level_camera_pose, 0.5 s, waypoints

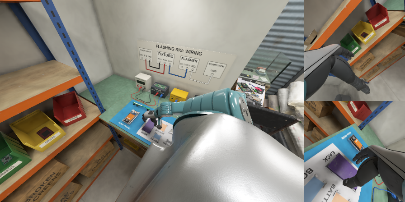R -13 594 408, 5 100 8, -87 0 50, 65, tips 15 7 124, 21 87 125, 4 87 125. L -429 394 1, 0 100 0, 86 0 -52, 96, tips 15 12 123, 21 -106 124, 4 -106 125. Base. Head -59 43. Camera 644, 0 69 73, 100 0 0
R497648352505600508413500550065t500500500i500500500m500500500 L393598250500600500586500448096t500500500i500500500m500500500 B500500500 E500500

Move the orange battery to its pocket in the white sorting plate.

R497648352505600507413500550067t500486500i496515500m501463472
